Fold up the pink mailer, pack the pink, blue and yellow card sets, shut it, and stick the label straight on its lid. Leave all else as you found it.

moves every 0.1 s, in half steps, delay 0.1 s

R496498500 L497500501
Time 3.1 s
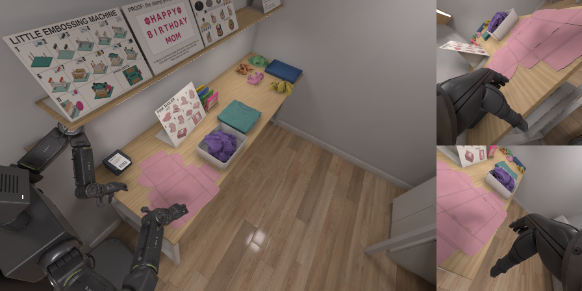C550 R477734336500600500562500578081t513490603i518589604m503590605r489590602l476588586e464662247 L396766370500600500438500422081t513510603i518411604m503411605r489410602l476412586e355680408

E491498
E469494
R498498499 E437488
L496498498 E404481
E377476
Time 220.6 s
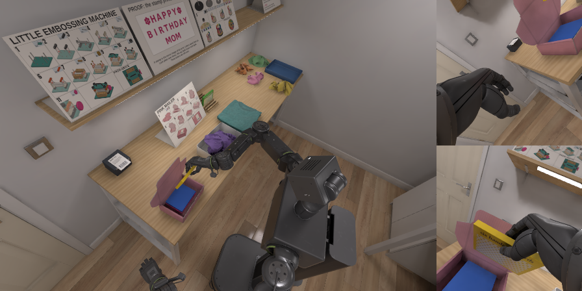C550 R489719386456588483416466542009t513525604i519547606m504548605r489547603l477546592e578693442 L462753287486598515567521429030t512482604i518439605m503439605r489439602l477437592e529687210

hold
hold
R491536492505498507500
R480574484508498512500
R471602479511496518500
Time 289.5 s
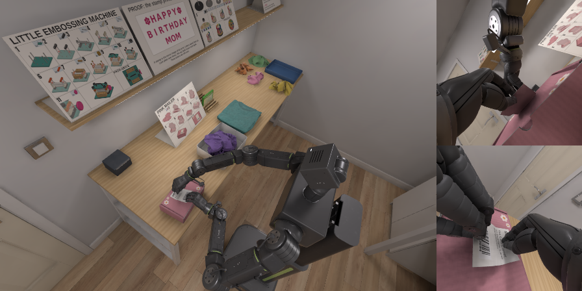C550 R474770384484598491414482452000t511539603i518544606m503545605r489542602l477544592e570721421 L490764375422553534541583463000t514466604i518456605m504458605r490462601l477460592e529743277

Rt505528484i498481491m501491496 L503516501491498484500
hold
Ri498484492
hold
hold
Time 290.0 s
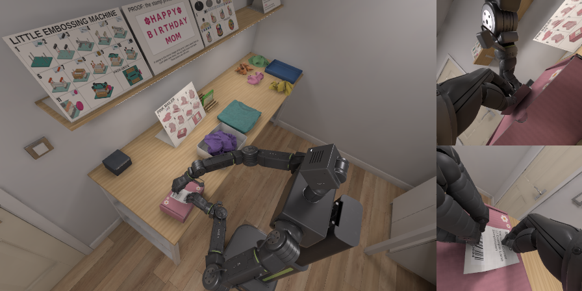C550 R473771383484598491414481452000t511543602i517540605m503543604r489542602l477544592e570721421 L491767375426560531548578460000t514466604i518456605m504458605r490462601l477460592e529743277

hold
hold
L498500501
Rt504517490i499489495m500495498
Rt502509496i500494498m500498500
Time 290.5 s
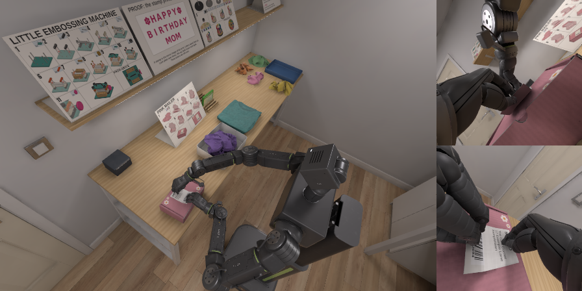C550 R473771383484598491414481452000t511543602i518540605m503543604r489542602l477544592e570721421 L491767375426561531548578460000t514466604i518456605m504458605r490462602l477460592e529743277

Rt501500499i502499500m500500501
Rt501498499i503500500m500501501
Rt501504498i500498499m500499501
Rt503516492i499492496m500496499 L498500501t500492497i499505498m500505497
Rt505526485i498486493m501493498 L497498502498498497500t500497499i500502499m500502499
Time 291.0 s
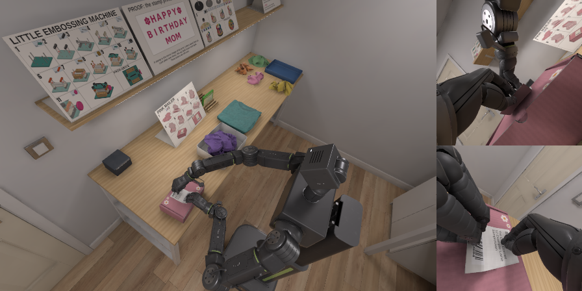C550 R473771383484598491414481452000t510541602i519539604m503543604r489542602l477544592e570721421 L490767375426561531548578460000t514466604i518456605m504458605r490462602l477460592e529743278

Ri497488494 L495496503496498493500t500501500i500499500m500499500r500499500
Rt505523487m501493498 L496494505494498490500t500501500i500498500m500498500r500498500l500498500
Ri499488493 L496494505494498490500t500502500i500498500m500498500r500498500l500497500
Rm502492497 L503496501t500503500i500497500m500497500r500497500l500497500
L510496497t500507500i500494500m500493500r500494500l499492501
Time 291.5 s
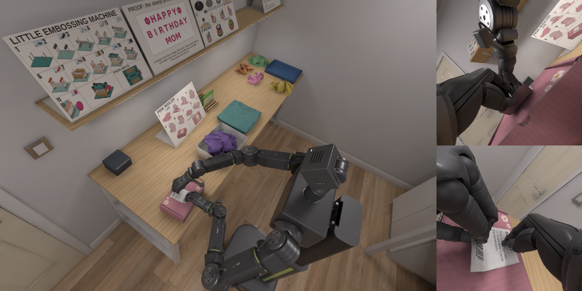C550 R474771383484598491414481452000t510545601i517537604m502544604r489542602l477544592e570721421 L490766375429565528552575458000t514467604i518454605m504457605r490461602l477459592e528742278

L517498493t499509500i500494500m500490500r500490500l499486501
Rt504518489i500490496m501493498 L520498491t498508500i500495501r500492500l500488500
Rt502511494i501495498m500496500 L525496488t497505500m500496500r500492501l501494499e518510487
Rt501502499i502501501m499498501 L530496485t496505499i500497500m500497500r500493501l501497499e521512484
Rt500495502i502505501m499501502 L530492480501502497500t497511499i500492500m500493500r500491500l500492500e518506478
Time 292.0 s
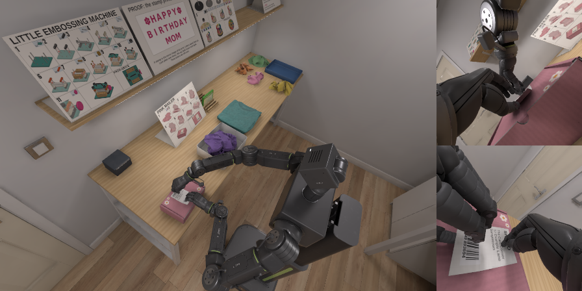C550 R473771383484598491414481452000t511545601i517535603m503544603r489542602l477544592e570721421 L492766374430566527553574458018t514477605i518447605m504446605r490450602l477445592e529743277

Rt499496502i500505501 L524490473501502495500t497511499r500492500
Rt499497502i500503500 L506476450501506486500t498510499r500494500l500495500
Rt500505498i500498498m500500501 L484464428501510478500t500501500
Rt501508497i499496498m501499501 L468456412502514471500t501495501
L461450405503514468500
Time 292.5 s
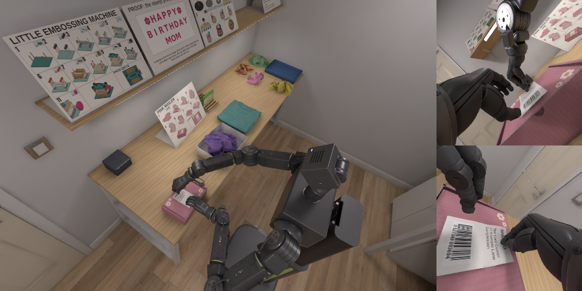C550 R474771383484598491414481452000t511544602i520538604m502542603r489542602l477544592e570721421 L495763366436570530557570457036t511488604i518439605m504440605r490439602l477437592e530739267

Rt502509496i498496498m501498501 L461446400504514467500
Rt502507496i498497498 L461446400504514467500
L461446400503514466500
Rt502509496i498496498m500498500 L462450406503514468500t500499500
Rt503516492i497492496m501496499 L474462434503510477500
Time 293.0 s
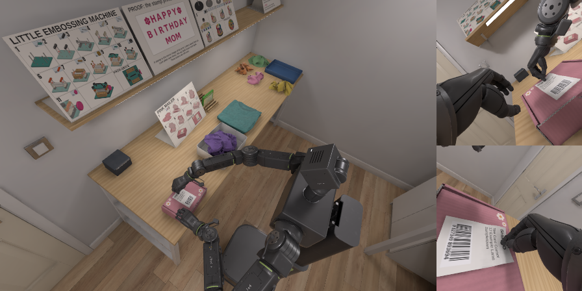C550 R473771383484598491414481452000t512543602i519538604m503541603r489542602l477544592e570721421 L486751342461584538568555451031t512483605i518439605m504439605r490439602l477437592e532711244

L486480467
Rt503513494i497494497m501497500
Ri498493497
Rt503511495i498494497m500498500
Rt503507497i499495498m500498500
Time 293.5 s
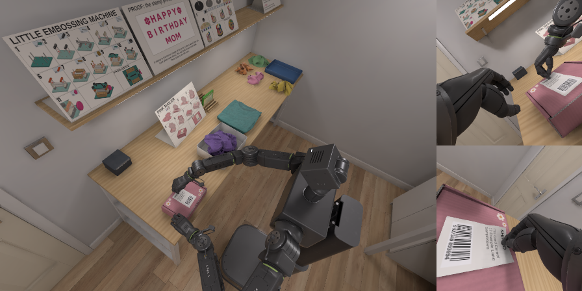C550 R473771383484598491414481452000t512544602i518538604m504542604r489542602l477544592e570721421 L484748336468586541570550449030t512482605i518439605m504439605r490439602l477437592e535699238

hold
Rt504511495i499493497m501497500
Rt503508496i499495498m500498500
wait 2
Rt504512494i499493496m501497499
Rt504514493i499492496
Rt504514493i499491496m501496499
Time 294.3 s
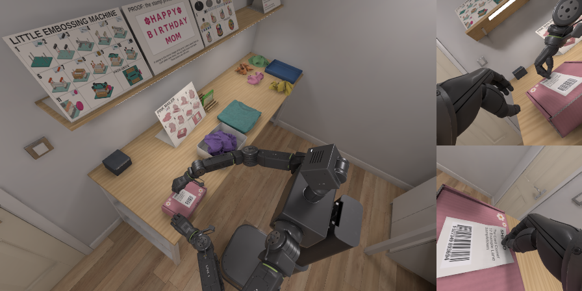C550 R473771383484598491414481452000t511544602i518539604m503542603r489542602l477544592e570721421 L484748336468586541570550449030t512482605i518439605m504439605r490439602l477437592e535699238

Rt504517490i498490495m501495498
Rt501501500i498500500m500500501
Rt500496502i499503500m500501501
Rt500496502i501502500
Rm500501502
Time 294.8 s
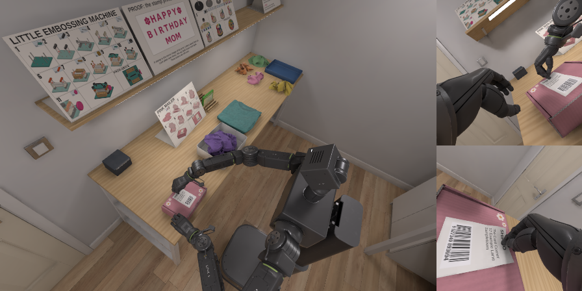C550 R473771383484598491414481452000t511545602i518538604m503543604r489542602l477544592e570721421 L484748336468586541570550449030t512482605i518439605m504439605r490439602l477437592e535699238

R505516504t499496501i501501501m499501502
R506504503i502502501
R508492502t498496500
R520486495i502502501
R536484486
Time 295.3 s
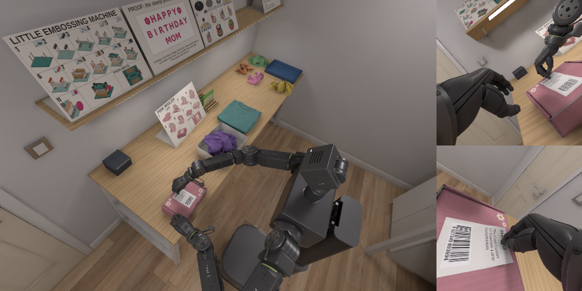C550 R474770383484598491414482452000t512545601i520538604m502543604r489542602l477544592e570721422 L484748336468586541570550449030t512482605i518439605m504439605r490439602l477437592e535699238

R549488481
R552498477i501502501
R538512483t497497501
R520522491t497496501
R508522498i501502501
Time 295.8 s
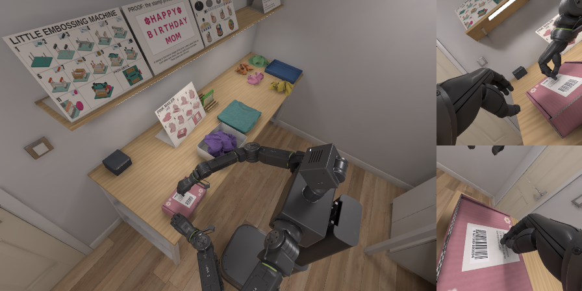C550 R482769379484598491414482453000t512544601i521539604m502542605r489542602l477544592e574722428 L484748336468586541570550449030t512482605i518439605m504439605r490439602l477437592e535699238

R504512500
R509498499t497497501
R516484496e502490511
R533480486e510492522
R555484475t497497500
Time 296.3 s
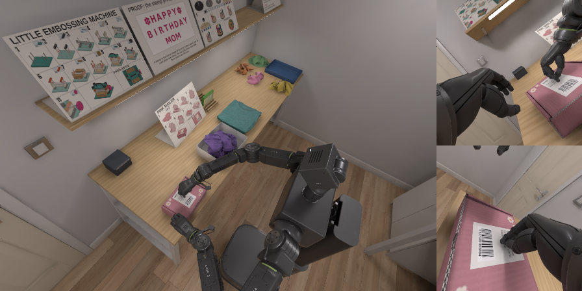C550 R483770379485598491414482452000t512543601i521539605m502542605r489542602l477544592e575723429 L484748336468586541570550449030t512482605i518439605m504439605r490439602l477437592e535699238

R555504475
R537522484
R515526494
Ri501502501
hold
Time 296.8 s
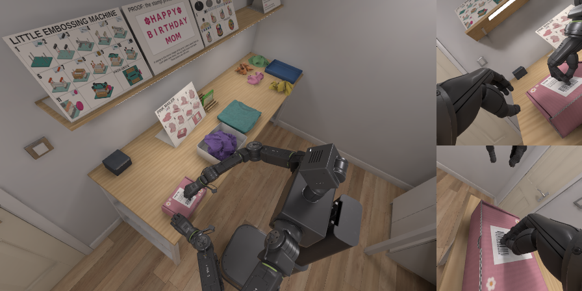C550 R491771375484598491414482452000t512543600i521539605m502542604r489542602l477544592e579725432 L484748336468586541570550449030t512482605i518439605m504439605r490439602l477437592e535699238

hold
R506480506t496497501
R512452516500502500500i502502501
R526430541499512503500t496492502i502506502m499505502r500505500l499505501
R543428567499522505500t496482502i502514503m499513502r500509500l499511501
R557430587499530505500t496475502i502518503m499518502r500519501l499515500
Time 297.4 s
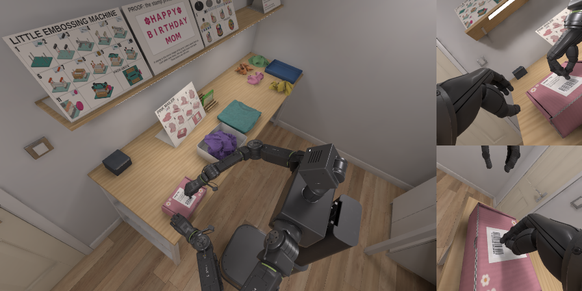C550 R492765377484598492413482454000t512542601i522541605m502542605r489543602l477545592e580723436 L483748336468586541570550449030t512482605i518439605m504439605r490439602l477437592e535699238

R564434599497534506500t499481501i500515501m501513500r500514500l500510500e574484573
R566434603497536506500t501490500i498512499m501508499r500509499l500509499e579480570
R566436603499536505500t502496500i498507498m501503499l501505500e581478564
R566436603499538505500t502499501i499506499e581476557
R563440598499536505500i498502499
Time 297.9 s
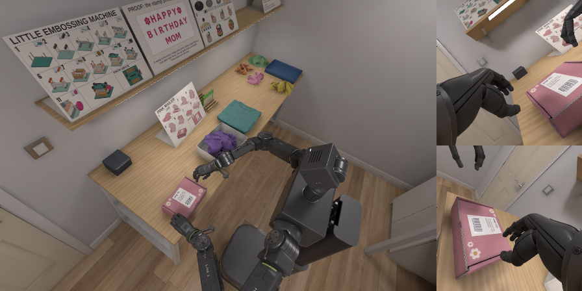C550 R503752396478597494406477475028t509518603i521558608m502560606r489560602l476561592e597719451 L484748336468586541570550449030t512482605i518439605m504439605r490439602l477437592e535699238

R544456569499524505500t502500501i498500499
R524478537499512503500
Ri499500499m501500500
hold
hold
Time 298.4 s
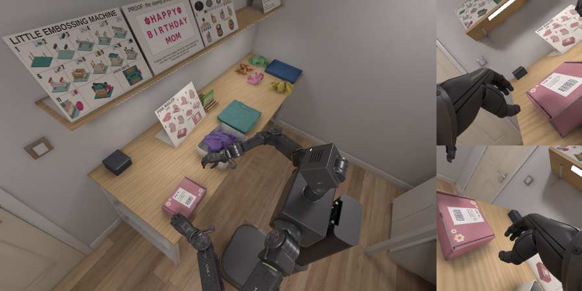C550 R513743411473596498404473493031t511517604i519561606m503561605r489561602l477563592e607716458 L484748336468586540570550449030t512482605i518439605m504439605r490439602l477437592e535699238

Rt501501501i499500500
R504498500
hold
hold
hold
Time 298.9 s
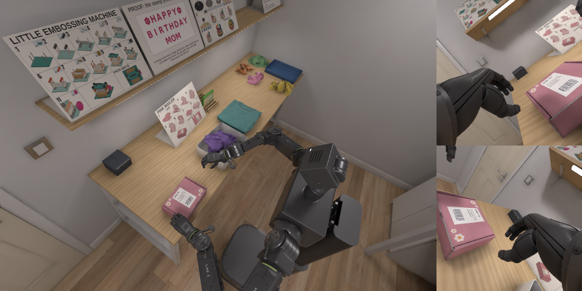C550 R513743411474596498404474493030t512518605i518561605m504561605r489561602l477563592e607716458 L484748336468586541570550449030t512482605i518439605m504439605r490439602l477437592e535699238

hold
hold
hold
hold
hold
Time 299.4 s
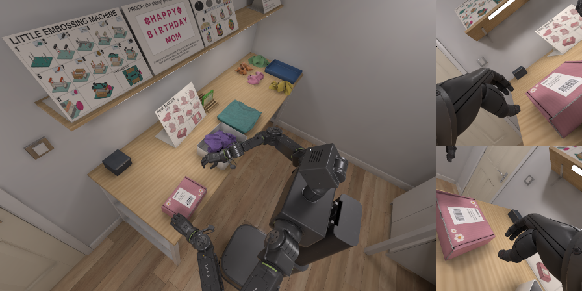C550 R513743411474596498404474493030t512518605i518561605m504561605r489561602l477563592e607716458 L484748336468586541570550449030t512482605i518439605m504439605r490439602l477437592e535699238

done
